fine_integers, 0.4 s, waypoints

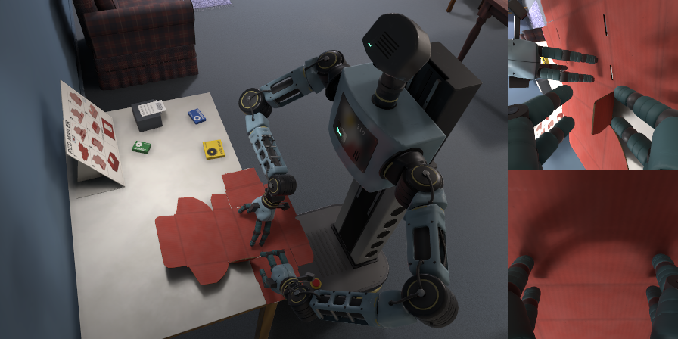R 402 -3 660, 41 0 -91, 1 100 0, 112, tips 19 -66 131, 19 66 131, -19 66 131, -19 -66 131. L 408 167 724, 8 -83 -56, 21 56 -80, 39, tips 19 28 131, 19 -28 131, -19 -28 131, -19 28 131. Base. Camera 679 623 1839, -25 -57 -79, -94 34 5
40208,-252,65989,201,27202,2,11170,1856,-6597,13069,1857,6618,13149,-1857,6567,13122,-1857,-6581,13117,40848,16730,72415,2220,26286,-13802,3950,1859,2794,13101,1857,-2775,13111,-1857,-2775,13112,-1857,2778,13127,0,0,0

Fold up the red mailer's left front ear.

40186,-300,65448,253,27166,-57,10086,1971,-5952,13287,1857,5640,13432,-1857,6567,13123,-1857,-6567,13123,29092,18848,70130,732,27118,-15257,4003,1858,2829,13159,1857,-2809,13117,-1857,-2809,13117,-1857,2798,13134,4,6,1
